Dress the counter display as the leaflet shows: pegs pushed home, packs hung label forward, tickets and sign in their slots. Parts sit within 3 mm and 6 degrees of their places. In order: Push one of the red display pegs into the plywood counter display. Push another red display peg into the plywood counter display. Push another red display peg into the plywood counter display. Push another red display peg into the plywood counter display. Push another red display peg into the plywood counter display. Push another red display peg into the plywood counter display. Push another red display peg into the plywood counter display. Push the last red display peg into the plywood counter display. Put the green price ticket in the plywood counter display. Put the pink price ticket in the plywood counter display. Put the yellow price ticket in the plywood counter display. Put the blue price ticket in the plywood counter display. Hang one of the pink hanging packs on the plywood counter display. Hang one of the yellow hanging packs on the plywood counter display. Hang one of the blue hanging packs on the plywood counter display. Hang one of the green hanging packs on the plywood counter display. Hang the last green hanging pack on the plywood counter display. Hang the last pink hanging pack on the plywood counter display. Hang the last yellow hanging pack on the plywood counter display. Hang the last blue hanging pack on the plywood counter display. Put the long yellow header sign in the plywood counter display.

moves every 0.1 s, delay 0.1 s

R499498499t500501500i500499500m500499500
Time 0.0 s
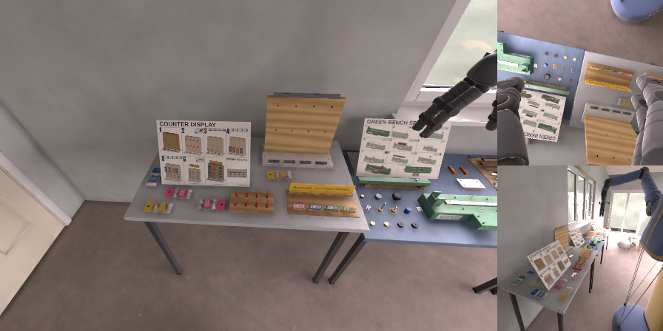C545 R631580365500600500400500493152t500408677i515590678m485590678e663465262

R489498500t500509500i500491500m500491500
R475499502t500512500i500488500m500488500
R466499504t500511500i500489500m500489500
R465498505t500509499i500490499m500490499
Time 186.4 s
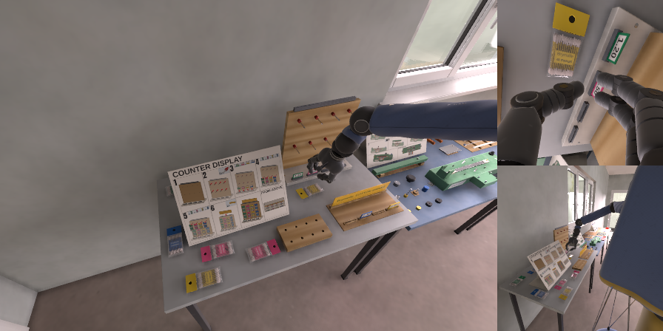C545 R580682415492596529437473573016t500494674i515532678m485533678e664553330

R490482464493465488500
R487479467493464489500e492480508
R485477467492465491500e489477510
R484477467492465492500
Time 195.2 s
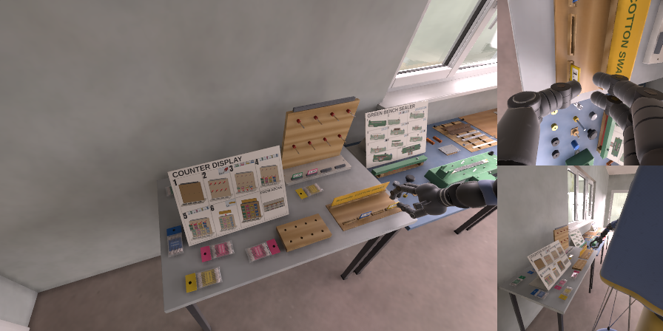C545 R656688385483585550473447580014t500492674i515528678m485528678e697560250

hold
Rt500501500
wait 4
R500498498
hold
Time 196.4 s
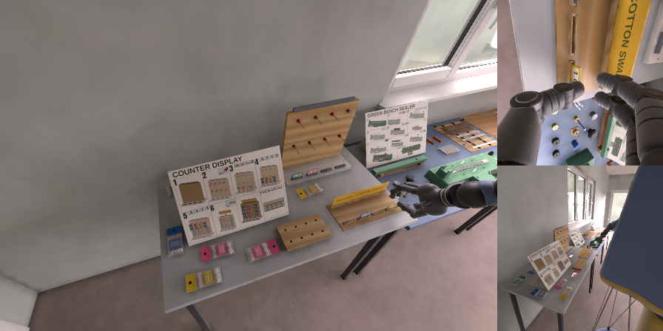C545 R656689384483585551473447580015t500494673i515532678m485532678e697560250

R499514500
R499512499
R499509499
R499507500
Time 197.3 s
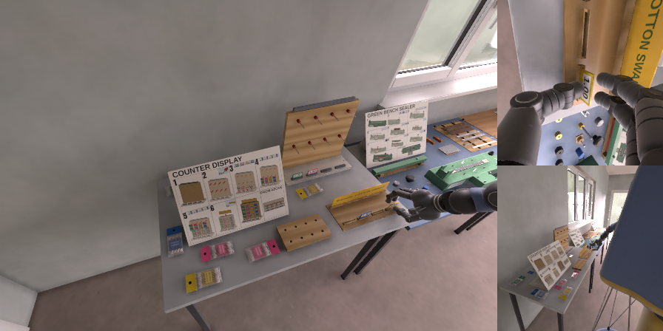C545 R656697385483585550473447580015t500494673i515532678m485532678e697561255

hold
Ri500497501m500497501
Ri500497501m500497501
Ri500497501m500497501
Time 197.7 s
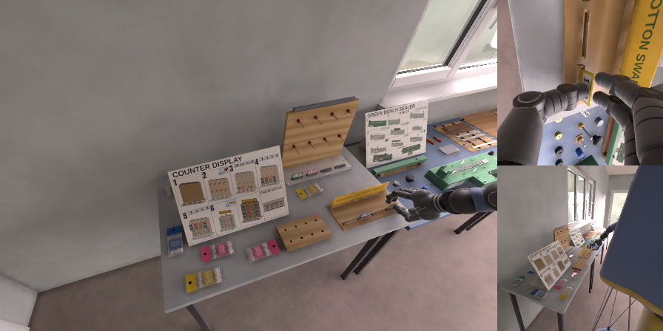C545 R656697385483585550473447580006t500501670i515529679m485530679e697561255

Ri500497501m500497501
Ri500497501m500497501
Ri500496501m500496501
Ri500496500m500495500
Ri500495500m500494500
Rt500501500i500494499m500494499
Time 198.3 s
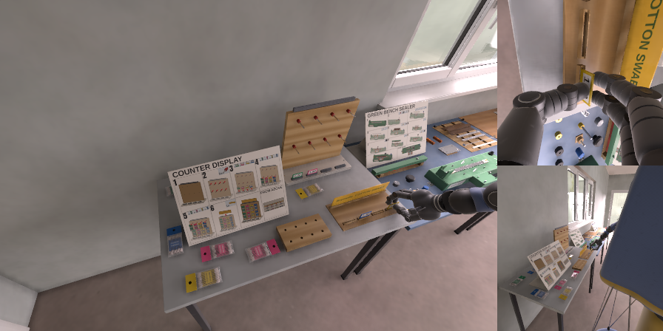C545 R656697385483585550473447580000t500501670i515524680m485524681e697561255

Ri500494499m500494499
R499497499i500494499m500493498
R499490499i500494498m500493498
R498481500t500501500
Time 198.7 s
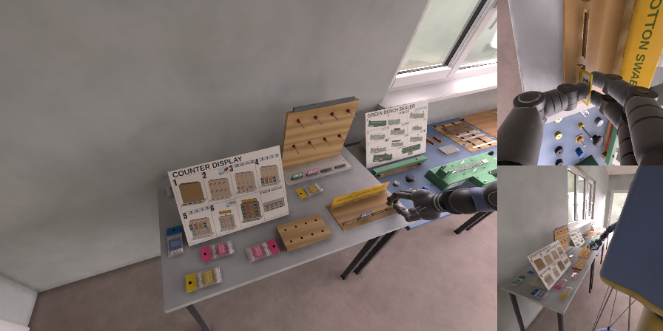C545 R656697385483585550473447580000t500501670i515520680m485520680e697561254

R492470503
R484463508i500495499
R471461516t500503499
R461463523
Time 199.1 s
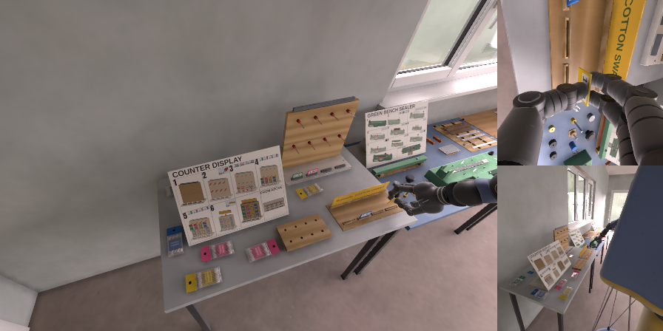C545 R651684388483585551474447580000t500500671i515520680m485519680e697560253

R454471529499500499500
R453481533499500498500
R453493537499500497500e488494561
R454501540499500497500e483495566
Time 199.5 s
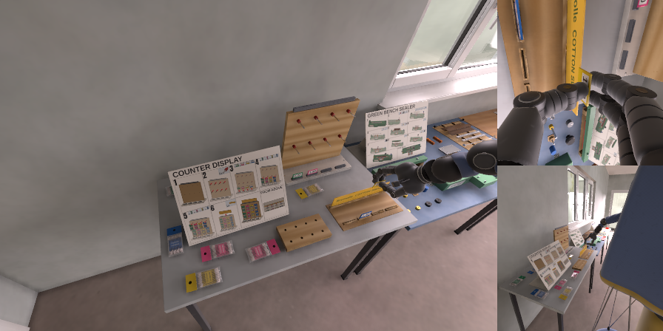C545 R632674401485585550473448581000t500500671i515520680m485519680e693558274

R455506542500500497500e476495569
R457511542499500496500
R459511544499500496500
R461513543499501496500
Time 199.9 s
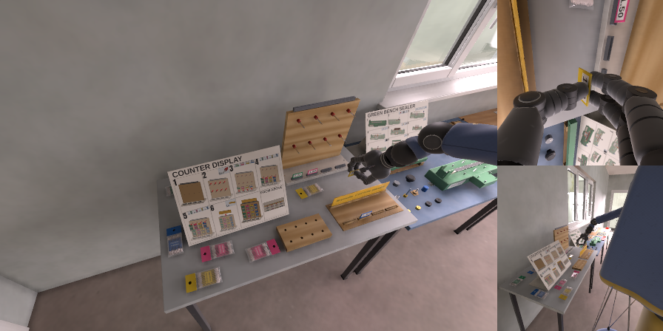C545 R614677420489587548470451582000t500500671i515520680m485519680e682556304

R467513537500501496500
R474511529500500496500e472503543
R482510520500500497500
R487508514500500497500
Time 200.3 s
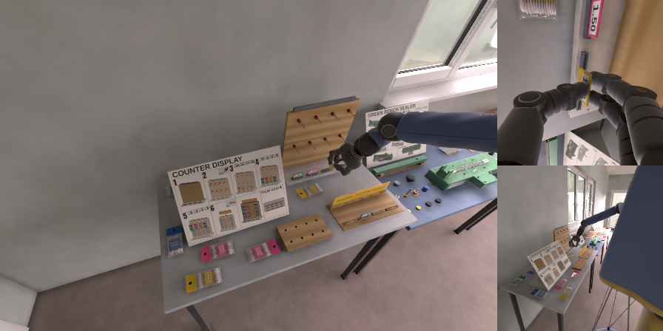C545 R602683433494588547468454583000t500500671i515520680m485519680e672557319

R493507506
R498503502
hold
hold
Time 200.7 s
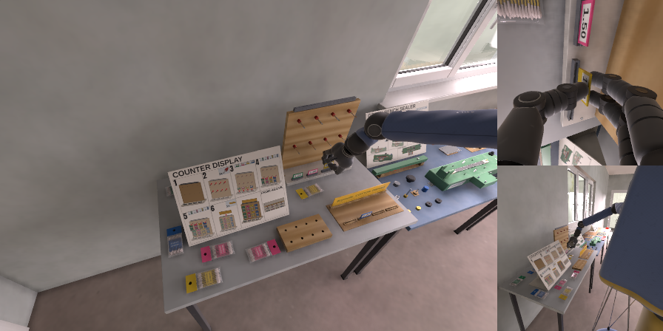C545 R599687438496588547467455583000t500500671i515520680m485519680e667559326

hold
R498502499498500500500
R498505499497499500500
R499506500498499500500
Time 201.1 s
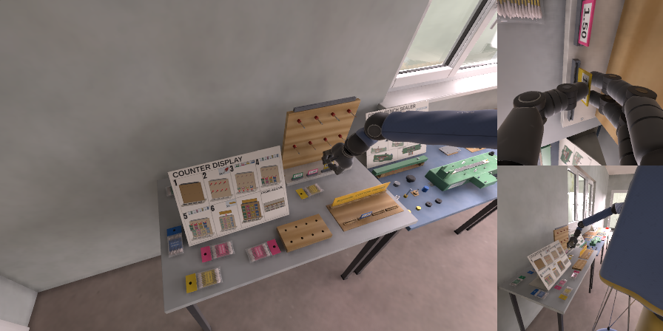C545 R599688438496589545467456584000t500500671i515520680m485519680e666559327

R499505499
R497502498
R495499497500500501500
R497499498499500503500
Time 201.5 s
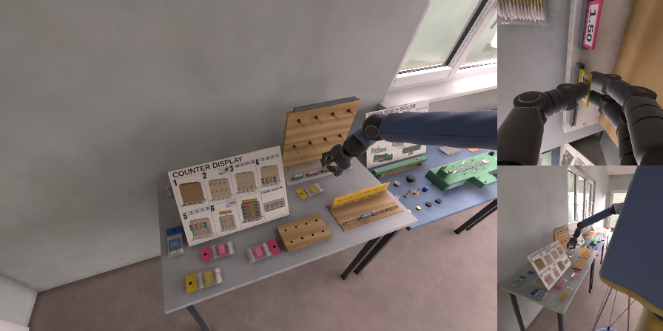C545 R598691438495590544466457584000t500500671i515520680m485519680e666560327

R500500499498500505500
R501501500497500507500
R501501500498500508500
R501502499499500505500e502504497
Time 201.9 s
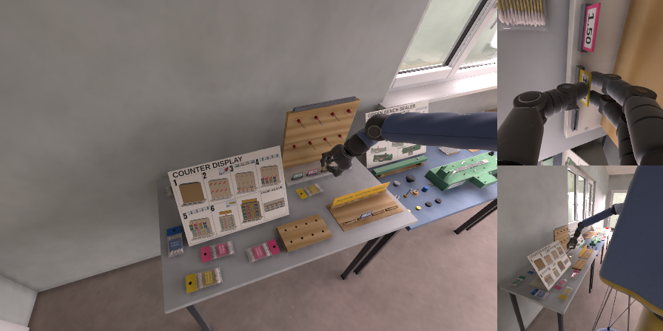C545 R598691438488590541470457585000t500500671i515520680m485519680e668562325

R501504499
hold
hold
hold
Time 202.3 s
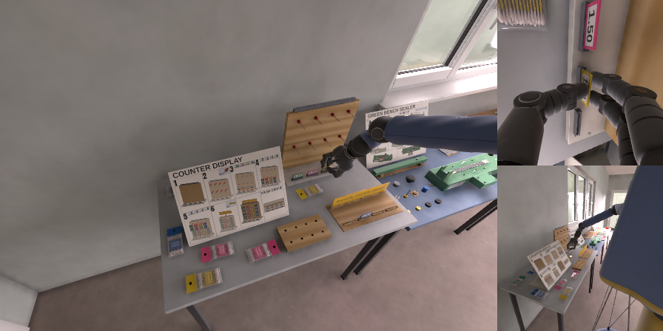C545 R599693438485590541471457585000t500500671i515520680m485519680e668562325

R499499499t500493504i500504500m500504500
Rt500489505i500503499m500503499
Rt500489505i500503499m500503499
Ri500503499m500503499
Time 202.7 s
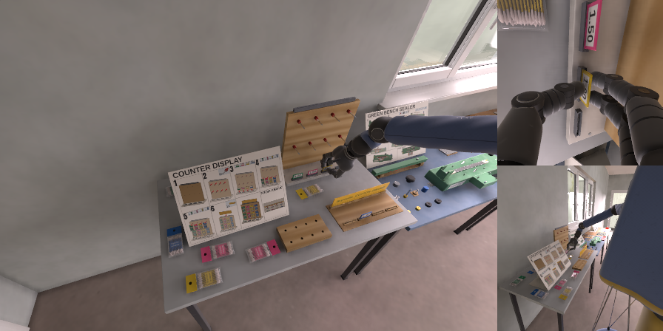C545 R599694438485590541471457585008t500492675i515522680m485522679e668562325

R499498499t500501500i500503499m500503499
Rt500504498i500503499m500503499
Ri500503499m500503499
Ri500504499m500504499
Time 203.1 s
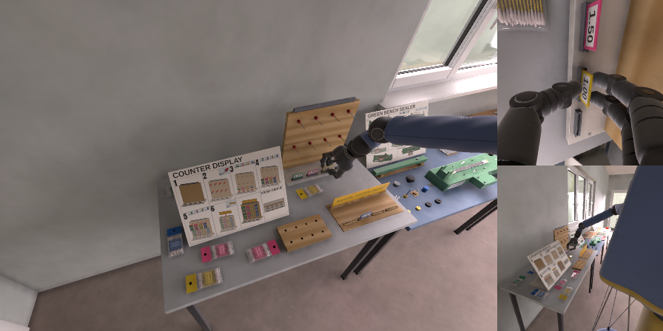C545 R599694438485590541471457585010t500493674i515525679m485525678e668563325

Ri500504499m500505500
Ri500505500m500505500
Ri500505500m500505500
hold
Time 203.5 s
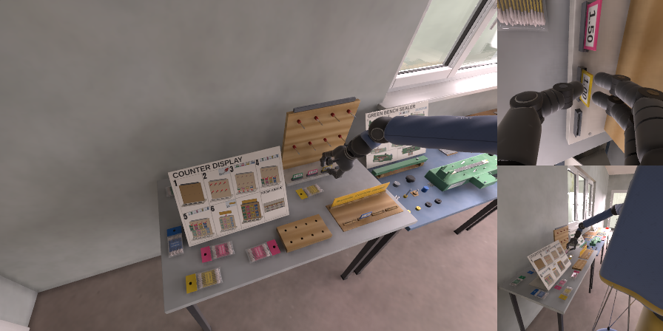C545 R599694438485590541471457585014t500494674i515530678m485530678e668563325

R499497499t500501500
R500489498
R500482496500499500500
R500482486499496498500e505492494
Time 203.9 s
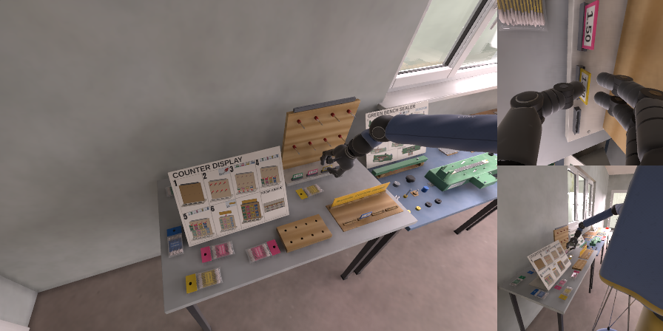C545 R599690437485590541471457585015t500494674i515533678m485532678e669561324

R499486475498491495500e507490492
R496489462498483491500e507487491
R491490452496475488500
R486488450495470486500
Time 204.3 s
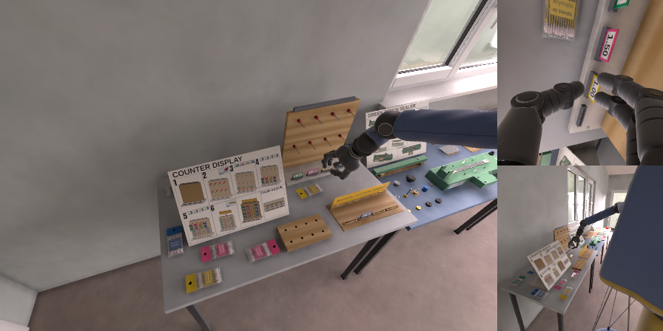C545 R597685422487593535446464576015t500495674i515533678m485532678e672555319

R480484454494467486500
R473479460493466487500e488480515
R468476465493466487500e482476522
R464475467492466488500e478476526
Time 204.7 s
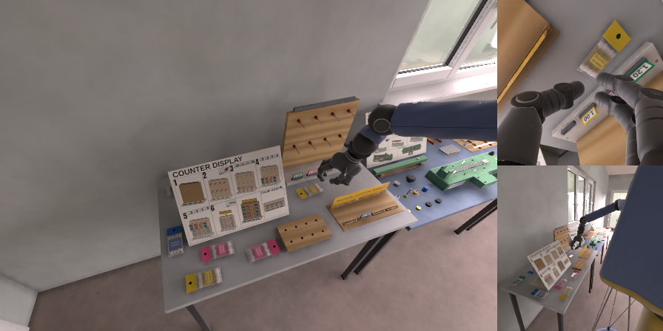C545 R587677404492597522411483542015t500495674i515533678m485532678e669546324

R463475467491465490500e474477528
R467478466491465491500e477479524
R473483466491466492500e476482523
R483489471491469494500e482487517
